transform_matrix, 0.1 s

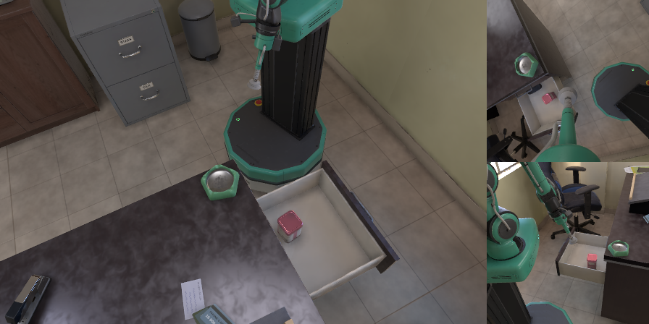R 298 186 925, 35 0 -94, -64 -73 -24, 40. Camera 804 737 1670, -32 -43 -84, -71 70 -8
matrix: 0.680 -0.644 0.349 0.298 -0.689 -0.725 0.003 0.186 0.251 -0.243 -0.937 0.925; gripper: 0.040

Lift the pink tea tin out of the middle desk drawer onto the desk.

matrix: 0.680 -0.644 0.349 0.297 -0.689 -0.725 0.005 0.185 0.250 -0.244 -0.937 0.904
